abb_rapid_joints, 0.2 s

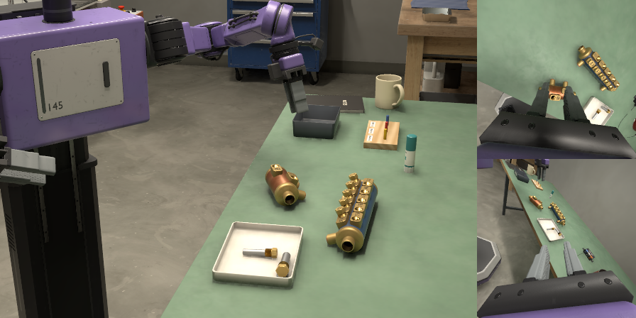R joints 117 81 62 105 1 -74 76, 481 -233 1072, 10 93 -36, 75 17 64, 30. L joints 109 131 89 141 -59 -110 -67, 295 470 991, 32 7 -95, 89 -37 27, 30. Torso joints 724. Camera 1529 -620 1519, -75 55 -37, 60 80 -1
T_ROB_R: MoveAbsJ [117.2,80.8,61.8,104.6,1.4,-73.6,75.8], vmax, fine, tool0;
T_ROB_R: g_MoveTo 29.9;
T_ROB_L: MoveAbsJ [109.3,131.4,88.6,141.1,-59.2,-110.0,-66.5], vmax, fine, tool0;
T_ROB_L: g_MoveTo 30.5;
Set_torso [723.9];

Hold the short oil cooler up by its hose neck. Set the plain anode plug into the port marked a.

T_ROB_R: MoveAbsJ [116.2,73.9,61.6,105.5,-3.3,-69.2,68.2], vmax, fine, tool0;
T_ROB_L: MoveAbsJ [107.7,132.3,86.8,141.5,-61.7,-107.3,-59.1], vmax, fine, tool0;
